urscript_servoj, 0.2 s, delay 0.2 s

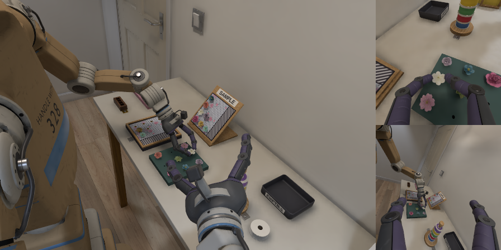R joints -2 53 23 123 -56 33 126, 350 -234 372, 35 93 -7, 86 -29 43, 126, tips 0 -74 146, 0 74 147. L joints 28 22 -30 79 -52 -28 123, 483 119 43, 42 -56 -72, -80 -60 0, 23, tips 0 21 146, 0 -19 146. Torso joints 568. Base. Camera 157 -562 718, 33 73 -60, 92 -38 5
servoj([-0.0378, 0.9256, 0.3956, 2.1459, -0.9795, 0.5818, 2.1943]) # right
rq_move(0) # right
set_thumb([0.000, -0.074, 0.146]) # right
set_index([0.000, 0.074, 0.147]) # right
servoj([0.4824, 0.3827, -0.5209, 1.3868, -0.9041, -0.4864, 2.1395]) # left
rq_move(208) # left
set_thumb([0.000, 0.021, 0.146]) # left
set_index([0.000, -0.019, 0.146]) # left
set_torso([0.568])
set_base([0.000, 0.000, 0.0000])

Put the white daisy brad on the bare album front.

servoj([-0.0381, 0.9252, 0.3961, 2.1477, -0.9793, 0.5808, 2.1954]) # right
servoj([0.4421, 0.4942, -0.4307, 1.5630, -1.0465, -0.4759, 2.2734]) # left
rq_move(238) # left
set_thumb([0.000, 0.018, 0.145]) # left
set_index([0.000, -0.016, 0.145]) # left
